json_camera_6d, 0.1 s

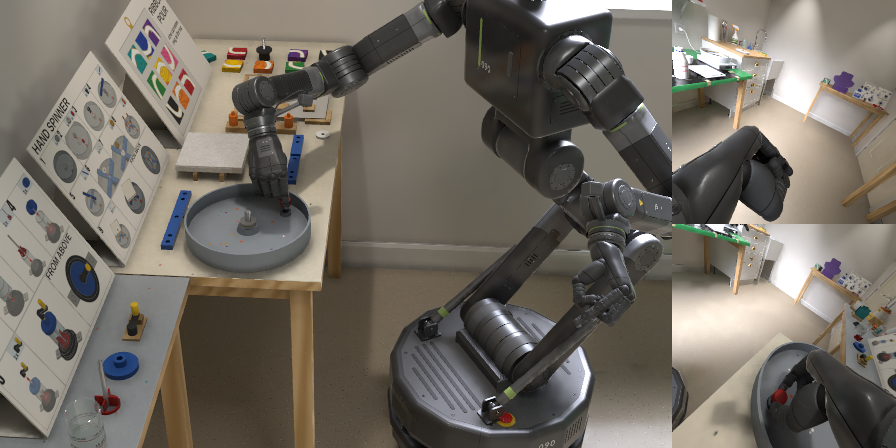R -105 -52 2003, 18 81 55, 11 54 -83, 8, tips 17 30 125, 15 61 126, 7 45 63, -10 43 56, -22 42 51. L 385 152 1527, -65 75 -8, -61 -46 65, 0, tips 21 -44 81, 17 -48 124, 6 -44 74, -10 -41 66, -22 -39 60. Base. Camera 1162, 0 -82 -57
{"right": {"position": [-0.105, -0.052, 2.003], "rotation": [0.977, -0.213, -0.013, 0.107, 0.543, -0.833], "gripper": 0.008, "thumb": [0.017, 0.030, 0.125], "index": [0.015, 0.061, 0.126], "middle": [0.007, 0.045, 0.063], "ring": [-0.010, 0.043, 0.056], "little": [-0.022, 0.042, 0.051]}, "left": {"position": [0.385, 0.152, 1.527], "rotation": [-0.448, -0.476, -0.757, -0.608, -0.458, 0.648], "gripper": 0.000, "thumb": [0.021, -0.044, 0.081], "index": [0.017, -0.048, 0.124], "middle": [0.006, -0.044, 0.074], "ring": [-0.010, -0.041, 0.066], "little": [-0.022, -0.039, 0.060]}, "base": [0.000, 0.000, 0.000]}

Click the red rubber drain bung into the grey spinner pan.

{"right": {"position": [-0.105, -0.055, 2.002], "rotation": [0.977, -0.213, -0.013, 0.107, 0.543, -0.833], "gripper": 0.000, "thumb": [0.018, 0.048, 0.119], "index": [0.018, 0.042, 0.119], "middle": [0.007, 0.045, 0.062], "ring": [-0.010, 0.043, 0.056], "little": [-0.021, 0.042, 0.051]}, "left": {"position": [0.385, 0.152, 1.527], "rotation": [-0.449, -0.477, -0.756, -0.608, -0.457, 0.649], "gripper": 0.000, "thumb": [0.021, -0.044, 0.080], "index": [0.017, -0.048, 0.124], "middle": [0.006, -0.044, 0.074], "ring": [-0.010, -0.040, 0.067], "little": [-0.022, -0.039, 0.060]}, "base": [0.000, 0.000, 0.000]}
